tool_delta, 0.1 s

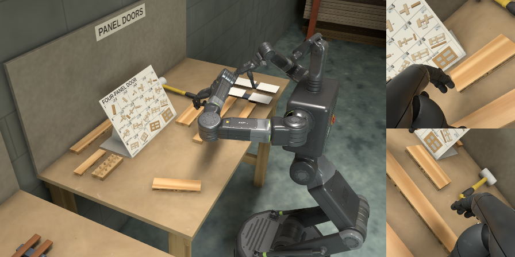R 274 949 1789, 0 100 0, -99 0 11, 96, tips 15 -12 123, 21 106 124, 4 106 125, -13 107 122, -28 104 102. L 73 973 1591, 0 100 -1, 90 0 -44, 65, tips 15 -8 124, 24 -87 125, 6 -88 125, -10 -41 66, -21 -39 59. Base. Camera 1100, 1 57 82, 100 -1 0

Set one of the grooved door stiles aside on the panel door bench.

R500500500500500500500t500500500i500500500m500500500r500500500l500500500 L545505527500501501501t500502500i500500500m500501500r500500500l500500500 B500500500
